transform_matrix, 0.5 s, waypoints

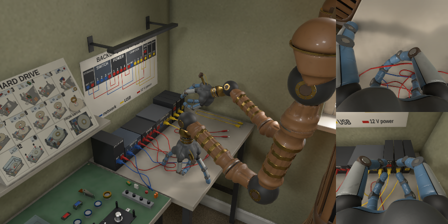R 763 -307 169, 90 -1 -44, -32 -70 -64, 42, tips 0 -31 179, 31 0 179, 0 31 179, -31 0 179. L 547 95 13, 1 -1 -100, 1 100 -1, 0, tips 0 6 161, 117 -2 176, 0 -7 161, -120 -1 175. Base. Camera -12 1165 1011, 46 -74 -49, -85 -52 0
right matrix: 0.301 -0.321 0.898 0.763 -0.716 -0.698 -0.010 -0.307 0.630 -0.640 -0.440 0.169; gripper: 0.042; thumb: 0.000 -0.031 0.179; index: 0.031 0.000 0.179; middle: 0.000 0.031 0.179; ring: -0.031 0.000 0.179
left matrix: -1.000 0.014 0.014 0.547 0.013 1.000 -0.012 0.095 -0.014 -0.012 -1.000 0.013; gripper: 0.000; thumb: 0.000 0.006 0.161; index: 0.117 -0.002 0.176; middle: 0.000 -0.007 0.161; ring: -0.120 -0.001 0.175
base: 0.000 0.000 0.000

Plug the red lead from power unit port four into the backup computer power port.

left matrix: -1.000 0.011 0.007 0.547 0.011 1.000 -0.010 0.096 -0.007 -0.010 -1.000 0.008; gripper: 0.022; thumb: 0.000 0.021 0.163; index: 0.146 0.000 0.157; middle: 0.000 -0.021 0.163; ring: -0.147 0.000 0.157
